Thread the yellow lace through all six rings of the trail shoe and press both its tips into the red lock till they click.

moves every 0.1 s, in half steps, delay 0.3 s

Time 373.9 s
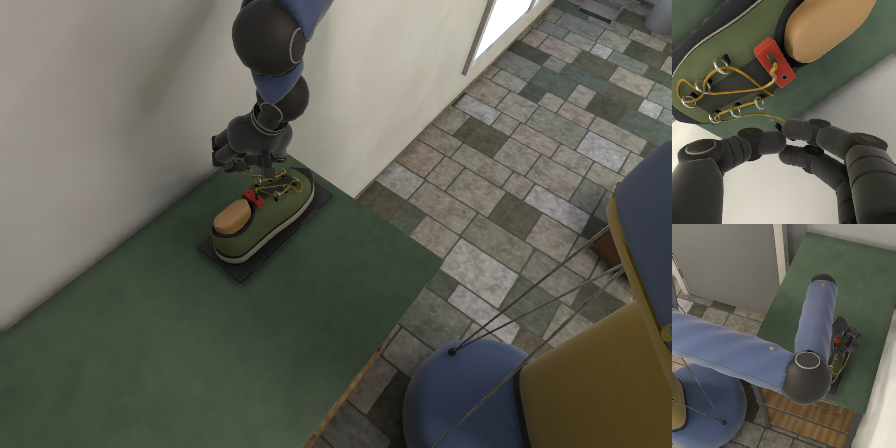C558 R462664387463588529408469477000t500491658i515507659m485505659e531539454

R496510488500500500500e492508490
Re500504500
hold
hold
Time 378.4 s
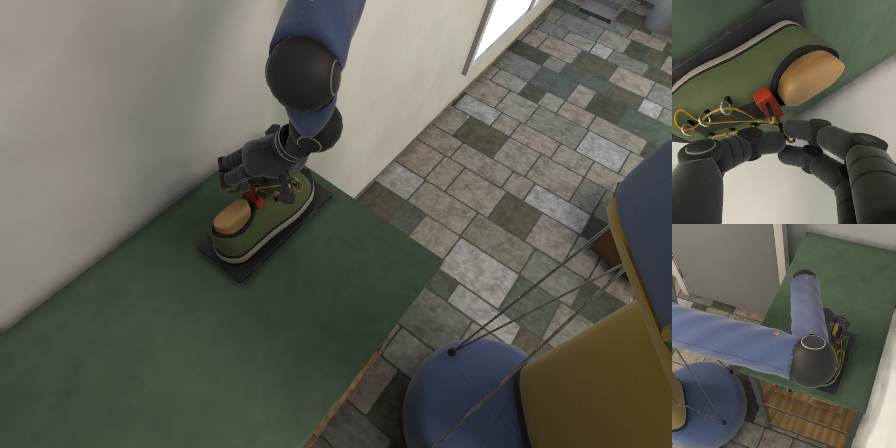C558 R466662376449582526416459463000t500490658i515508660m485504659e524537446

hold
hold
hold
R502498498
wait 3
R502498498
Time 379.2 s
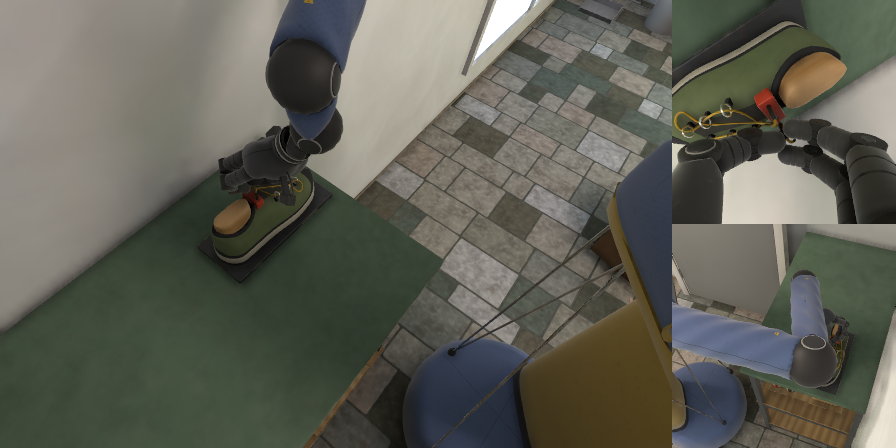C558 R466663376449582526416459463000t500490658i515508660m485504659e524538446

hold
R502500498
hold
R502500496
R502500496
R502500498
R502500498
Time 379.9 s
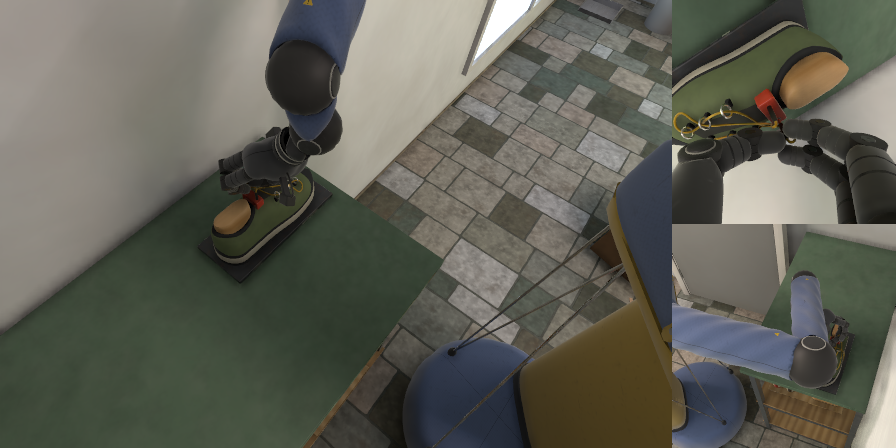C558 R465663376449582526416459463000t500490658i515508660m485504659e524538446

hold
hold
R500500498t500504498i500495498m500498499
Rt500507497i500493497m500496498
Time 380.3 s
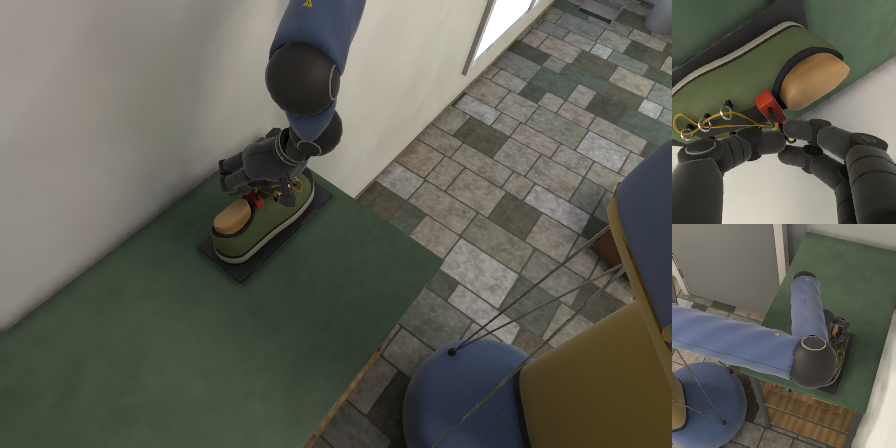C558 R465664376449582526416459463000t500490658i515508660m485504659e524538446

R500502496t500508496i500492496m500495497
hold
R502502498
R502504498t500507496
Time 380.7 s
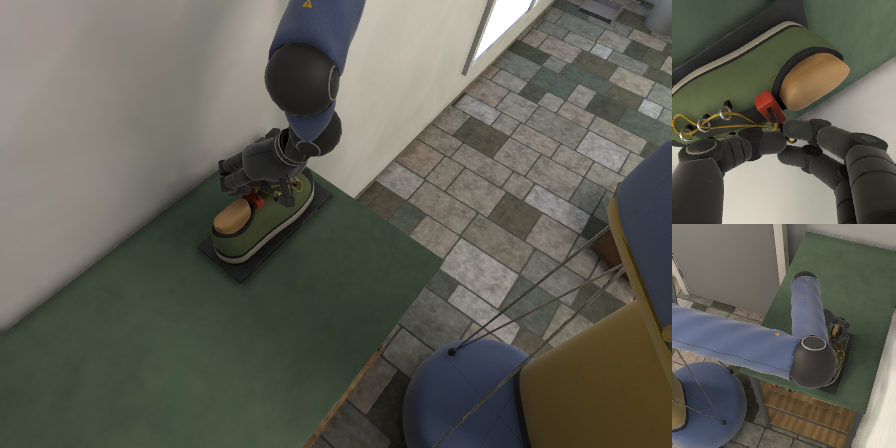C558 R465664376449582526416459463000t500491658i515508660m485504659e524539446

R502506498
R502506498
R502506498
R502506498
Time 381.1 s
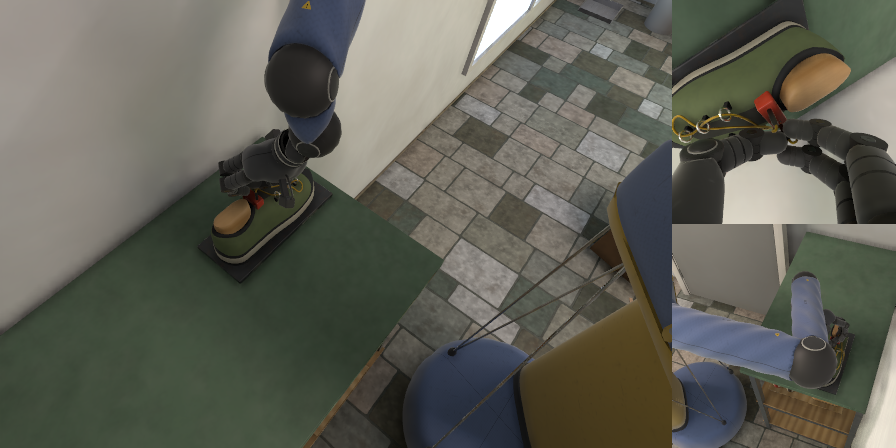C558 R465665376449582526416459463000t500492657i515508660m485503659e524539446

R502508498
R502510496
R502510496
R502508498
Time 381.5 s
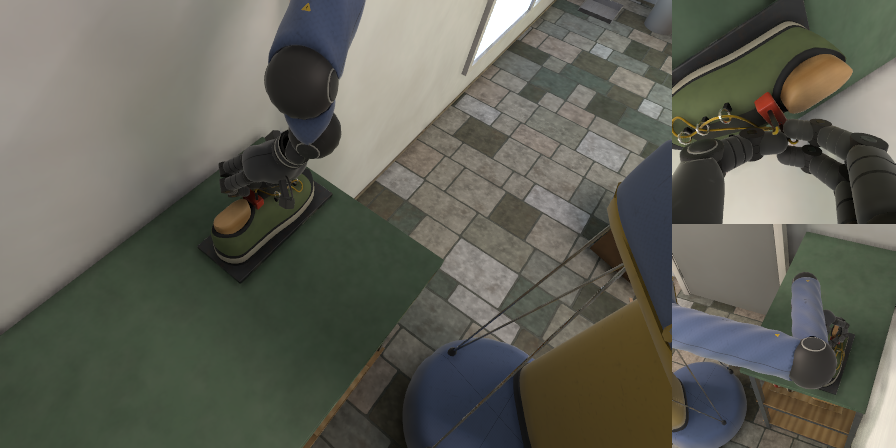C558 R465665376449582525416459463000t500492657i515508660m485503658e524540446

hold
hold
hold
R502502496
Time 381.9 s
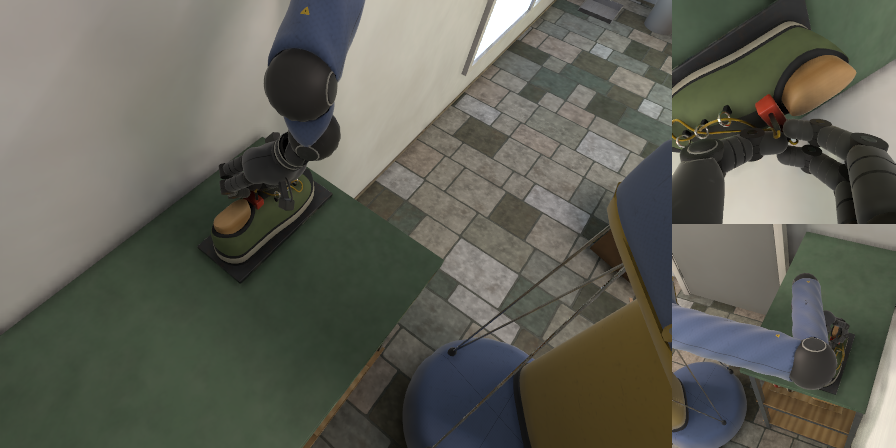C558 R465667376449582525416459463000t500493657i515508660m485503658e524540446

R502498496
R502496498
R502494498
R502492498
R502492498
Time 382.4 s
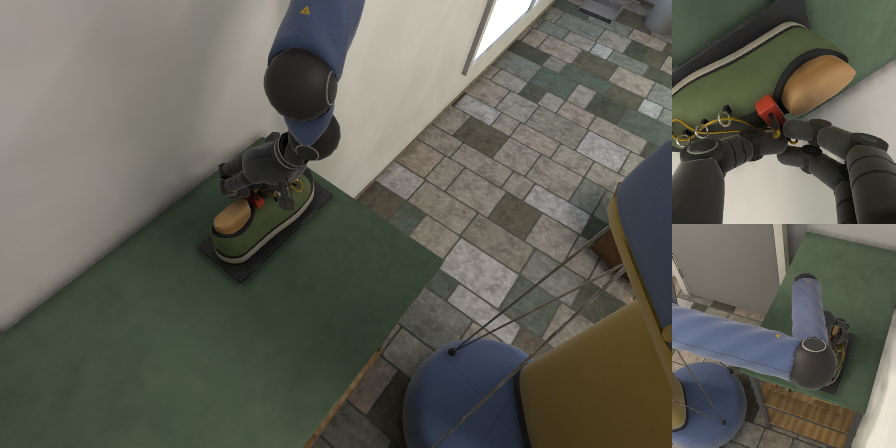C558 R465666376449582525416459463000t500492657i515508660m485503658e524540446

hold
hold
Rt500506496i500493496m500497498
R502494496t500500498i500499498m500503500
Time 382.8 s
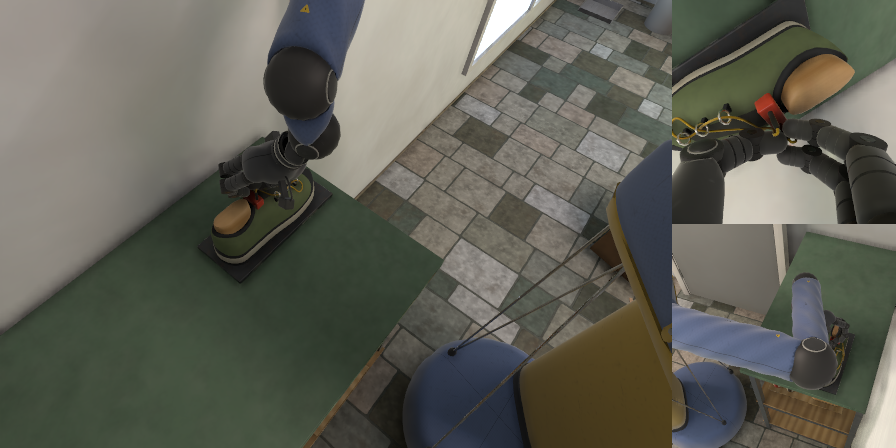C558 R465666376449582526416460463000t500492658i515508660m485503658e524540446

Rt500493500i500506499m500510501
Rt500491501i500508500m500512502
Rt500491501i500509500
Rt500495501i500505501
Rt500499500i500502500m500502500
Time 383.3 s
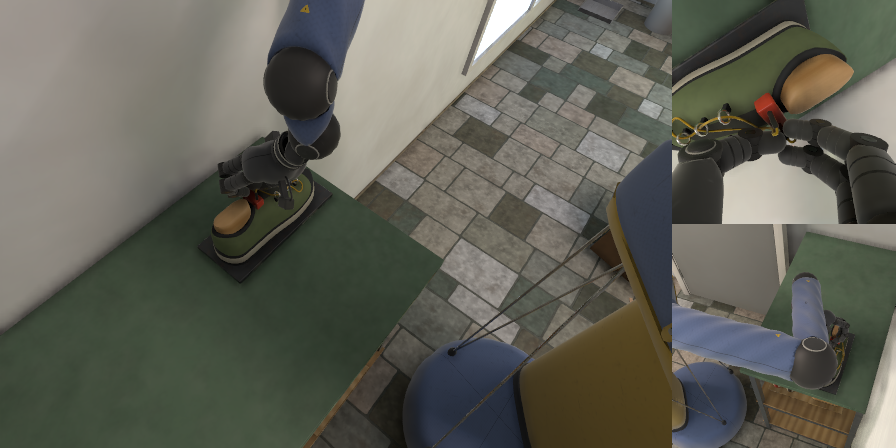C558 R465666376449582526416459463000t500490658i515509660m485506659e524540446

hold
Ri500499500
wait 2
R502488498
R502480498e510486508
R502474498
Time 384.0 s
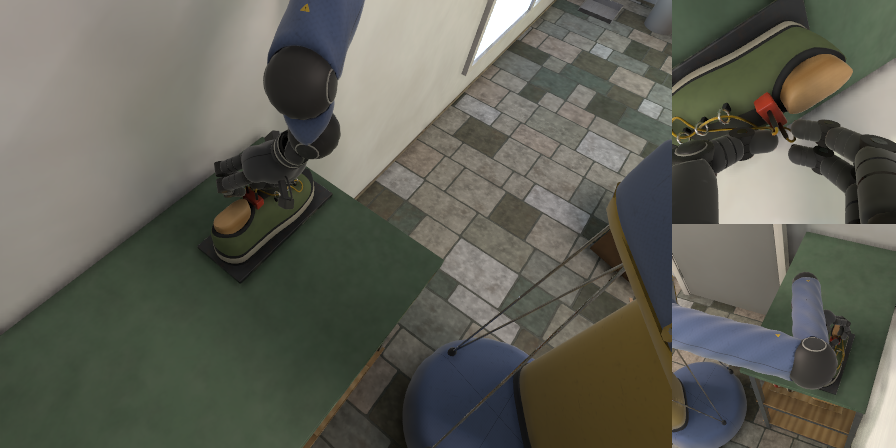C558 R465665376449582526416459463011t500482658i515516660m485516660e524540446

R504472498
R502474498498500496500
R500482498494502488500
R496488496489506478500
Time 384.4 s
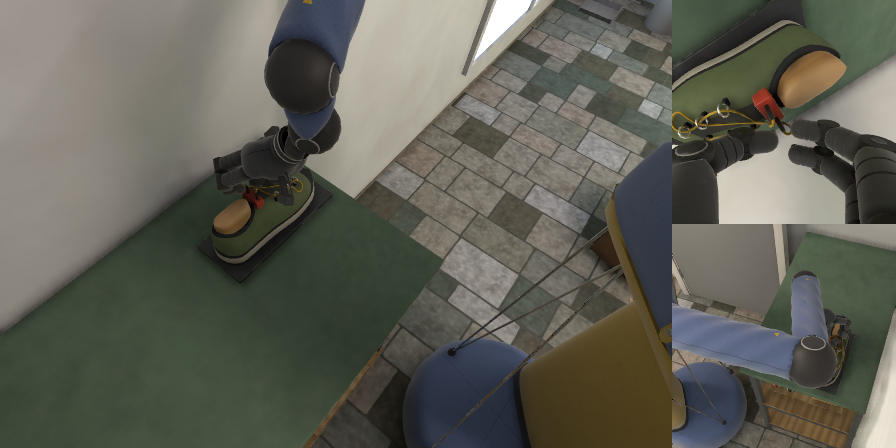C558 R465662376449582525416459463011t500482658i515516660m485516660e525537446

R494494492483506471500
R492496492483506469500e515498519
R492496492483506469500e510498512
R490494490481506469500e504500504
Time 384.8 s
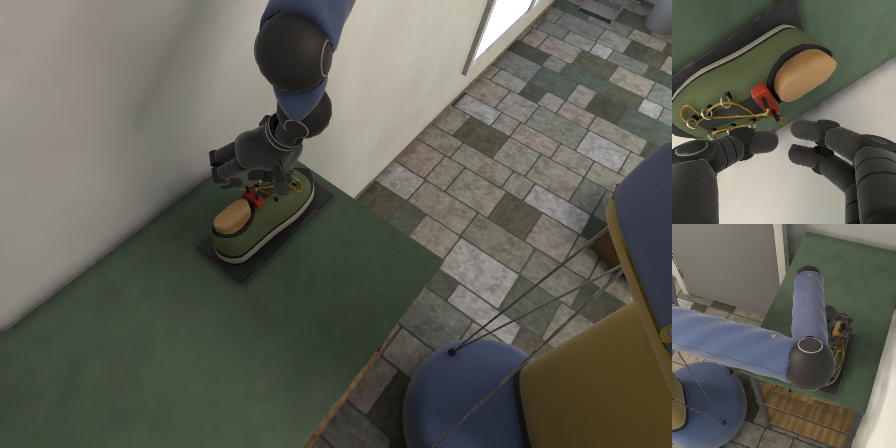C558 R465659376457587522412465467011t500482658i515516660m485516660e527535449

R492496490481508467500e502508504
R494496492481508467500
R494498496483506471500
R498506498489504482500
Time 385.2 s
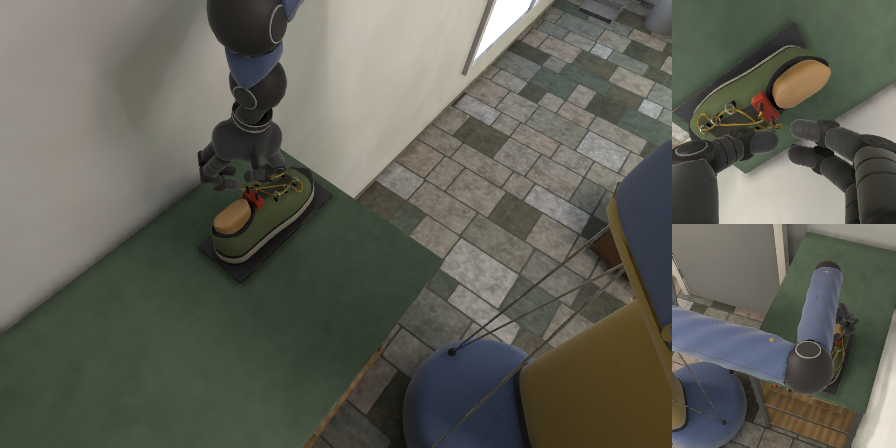C558 R463659374479597512405482475011t500482658i515516660m485516660e528534451

R500510498
R502512498500500498500
R504510498
R502508498
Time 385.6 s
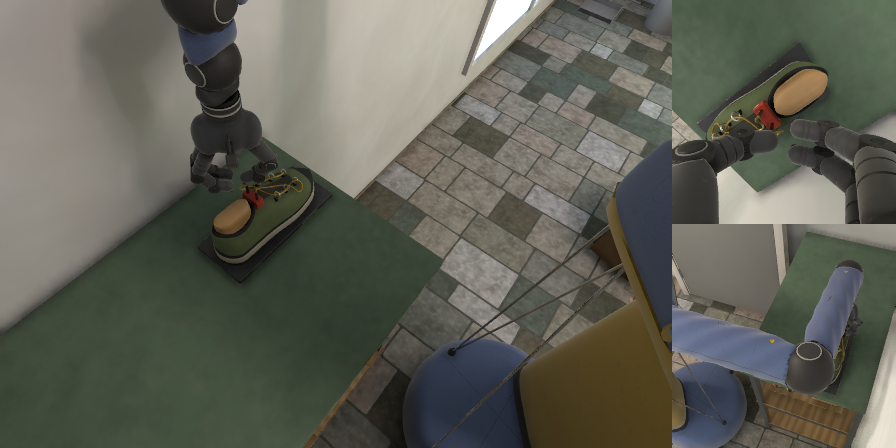C558 R462660373499600500402499480011t500482658i515516660m485516660e528536450

R502508498
R502508498
R502506498
Rt500498502
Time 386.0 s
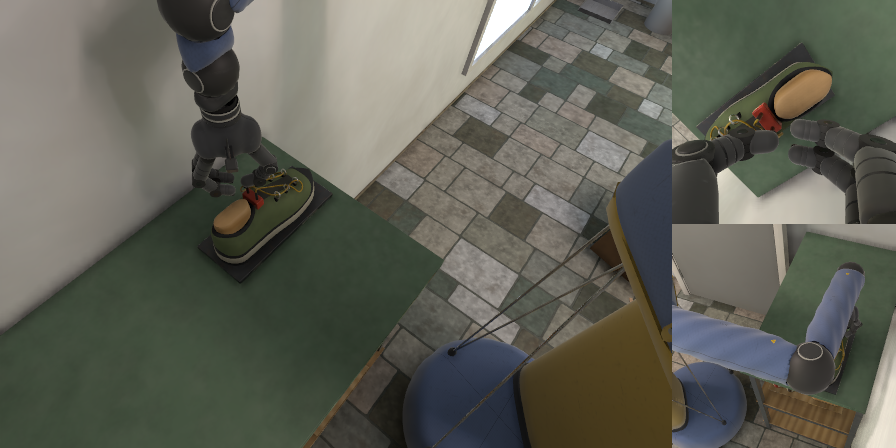C558 R462662373500600500402500480010t500483658i515516660m485516660e527538450

hold
Rt500497504
hold
Rt500496504
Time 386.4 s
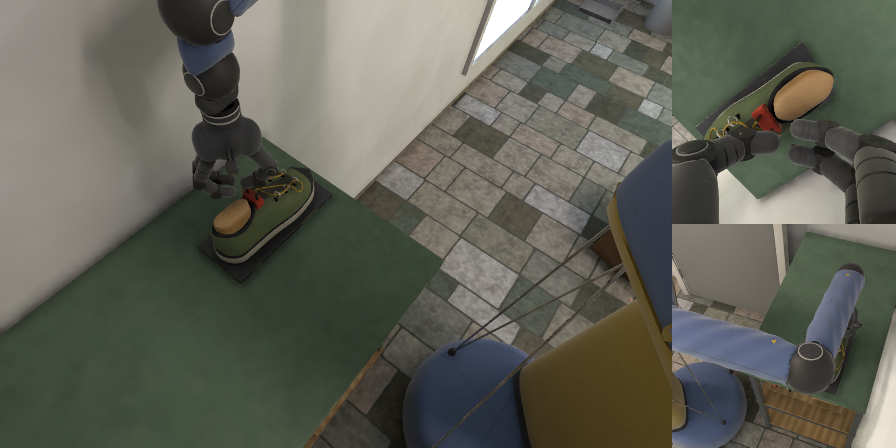C558 R462663373500600500402500480009t500484656i515516660m485516660e527538449

Rt500496504
Rt500496504
R502502500
R502494500t500495505
R502484500
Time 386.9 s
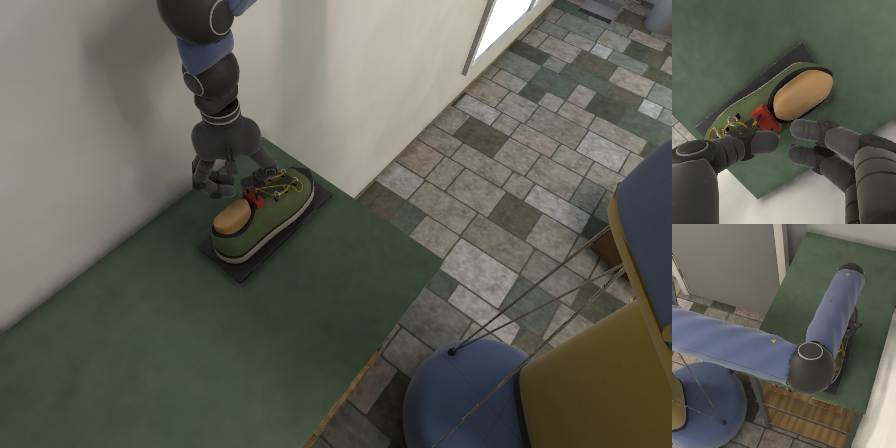C558 R462663373500600500402500480009t500484657i515516660m485516660e527538449

R502474498500496502500e504486502
R504470496500486502500e504482502
R504470494500466500500t500500499e502482500
R502472494500448500500t500503497e498478494
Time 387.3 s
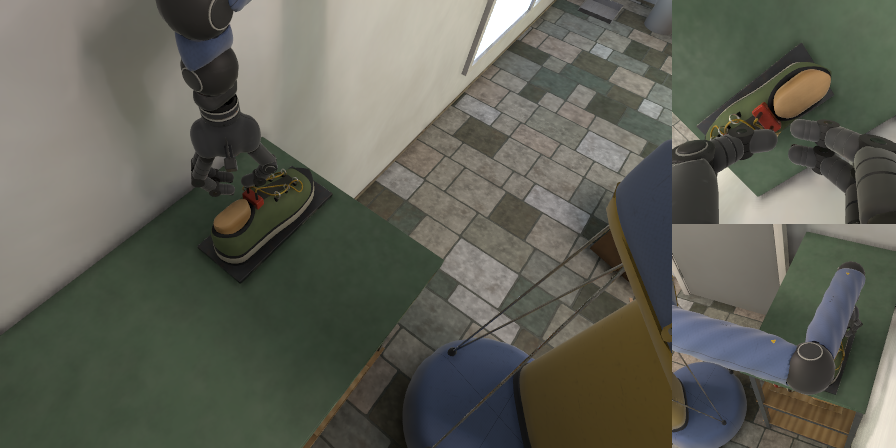C558 R462661373500600500402500480013t500481661i515516660m485516660e527538450

R502476490500440500500
R504476488500438500500t500502498
R505478484502438500500
R505478482502440500500e492482488
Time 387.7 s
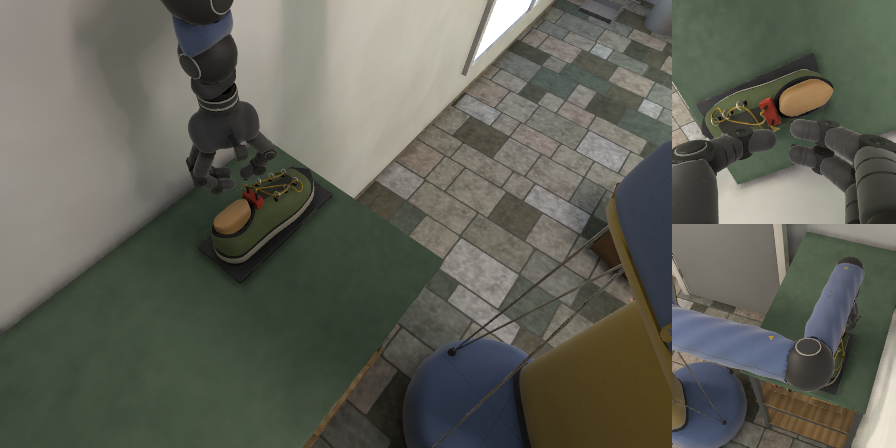C558 R462656372500600500412500452012t500481660i515516660m485516660e528532450

R505478480500440500500e492478486
R505480480500448500500e492480486
R504490488500470500500
hold
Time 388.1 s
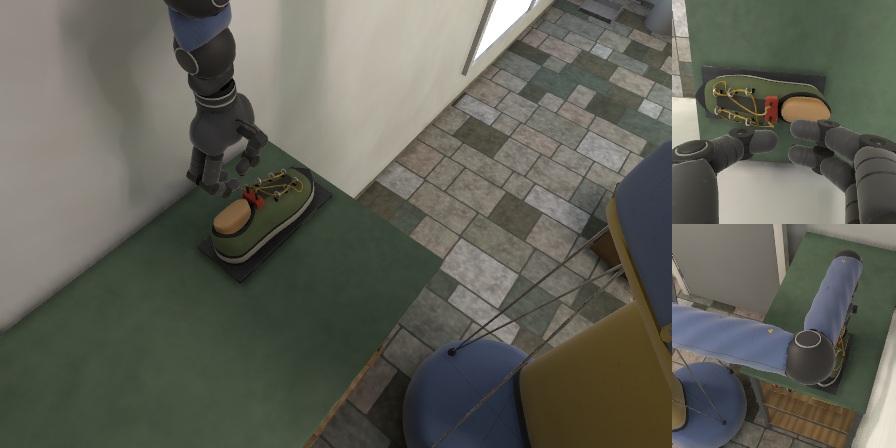C558 R463651369500600500443500418011t500482659i515516660m485516660e527528448

hold
hold
R504486496t500494500i500506500m500506500
R508474494t500488500i500512500m500512500
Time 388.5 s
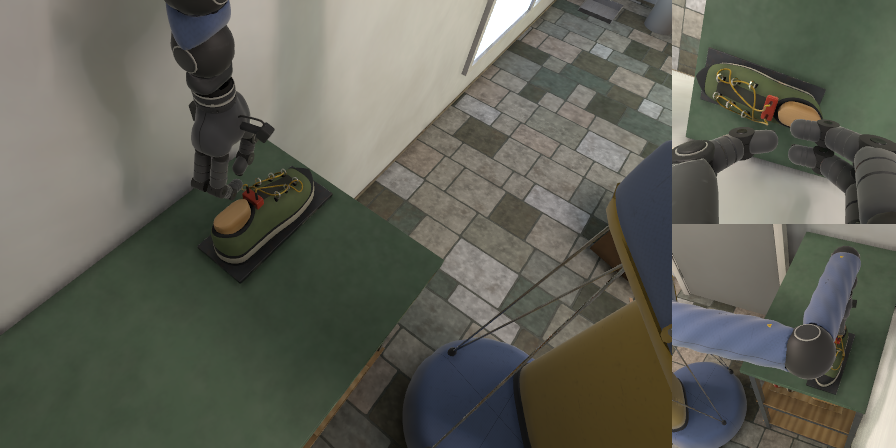C558 R463650367500600500460500408011t500482659i515516660m485516660e526525446

R508468492
R508468492
R508466492
R510464492e504480498
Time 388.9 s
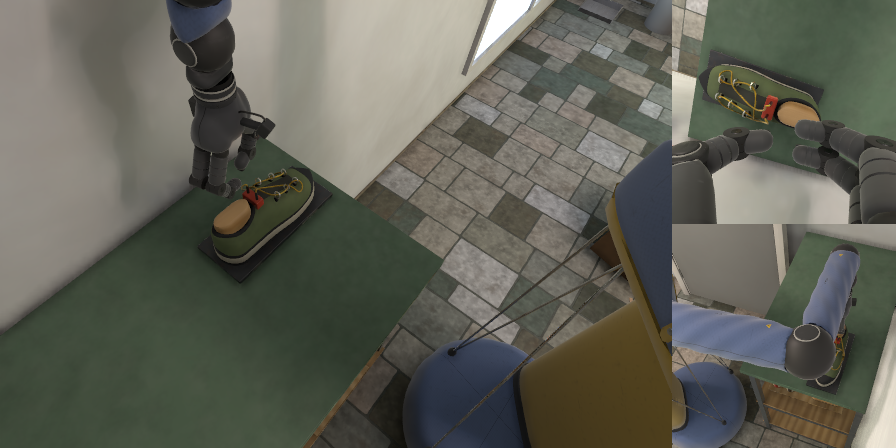C558 R464647367500600500460500408026t500474659i515523660m485523660e527524446

R510462492e504462492
R510460492e506452490
R510456490e506460492
R512458492
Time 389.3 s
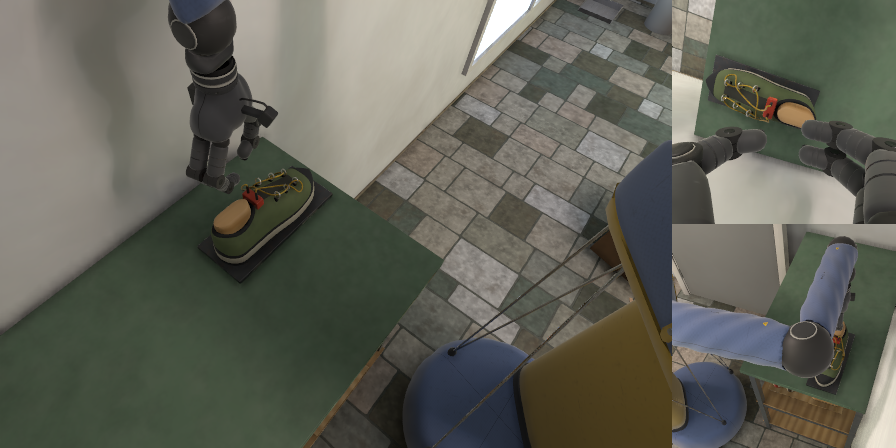C558 R465640366500600500460500408035t500470659i515528660m485528660e528520447

R506472494
hold
hold
hold
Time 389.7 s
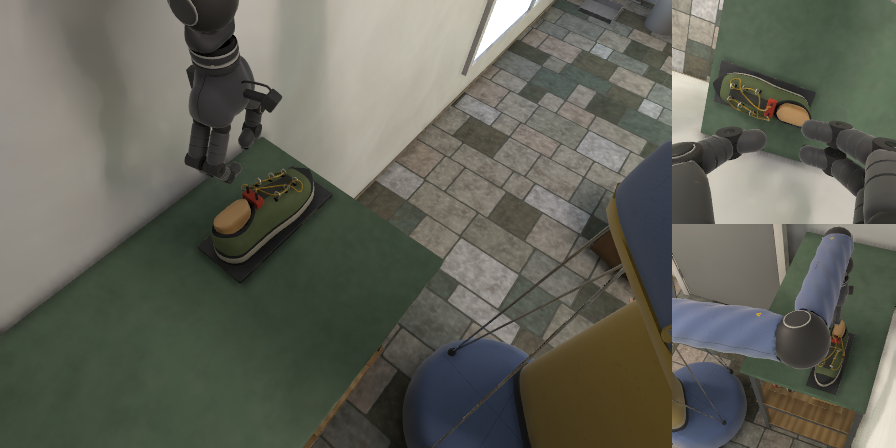C558 R467631364500600500460500408035t500470659i515528660m485528660e530511446

hold
hold
hold
hold
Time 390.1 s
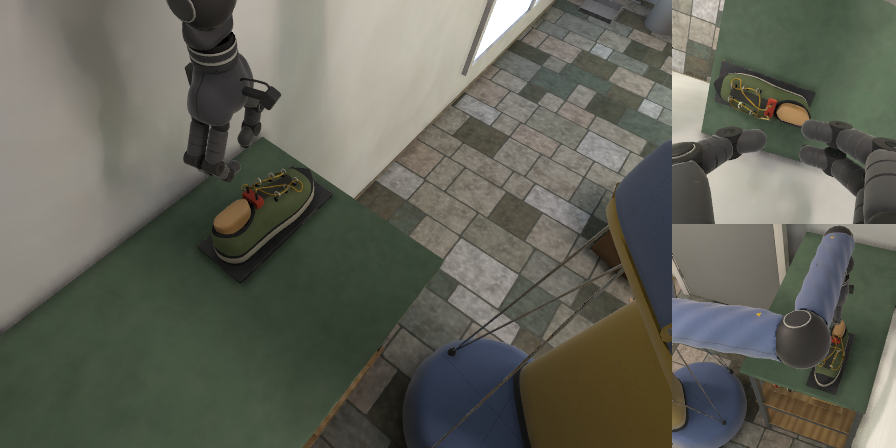C558 R467631364500600500460500408035t500470659i515528660m485528660e530510445

hold
hold
hold
hold
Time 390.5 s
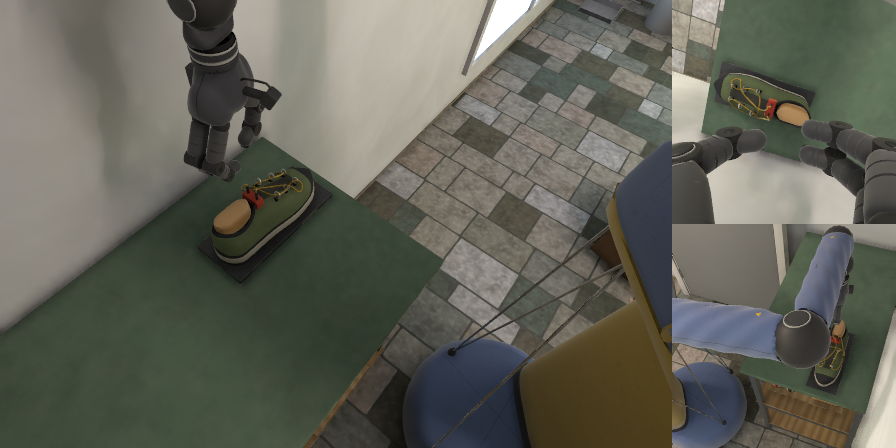C558 R467631364500600500460500408035t500470659i515528660m485528660e530510445

hold
hold
hold
hold
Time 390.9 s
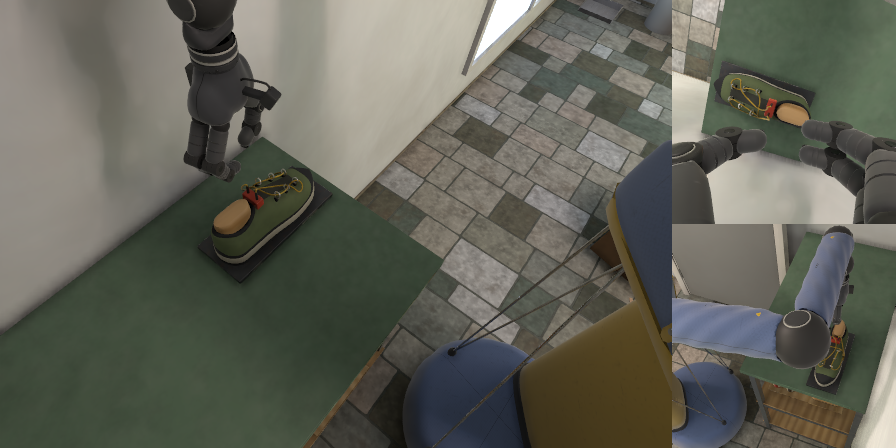C558 R467631364500600500460500408035t500470659i515528660m485528660e530510445

done
